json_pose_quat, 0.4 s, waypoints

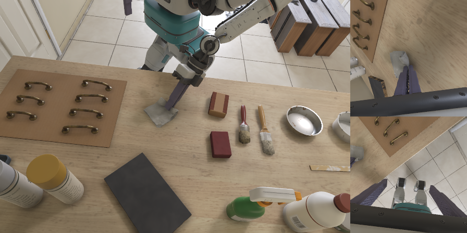R 366 70 250, 0 0 -100, 0 -100 0, 128. L 392 410 22, 59 0 -81, -81 0 -59, 3. Camera 728 748 666, -41 -37 -83, -75 65 8
{"right": {"position": [0.366, 0.070, 0.250], "rotation": [0.000, -1.000, 0.000, 0.000], "gripper": 0.128}, "left": {"position": [0.392, 0.410, 0.022], "rotation": [0.221, -0.672, 0.673, -0.217], "gripper": 0.003}}

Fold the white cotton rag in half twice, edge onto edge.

{"left": {"position": [0.392, 0.409, 0.022], "rotation": [0.222, -0.672, 0.672, -0.218], "gripper": 0.022}}
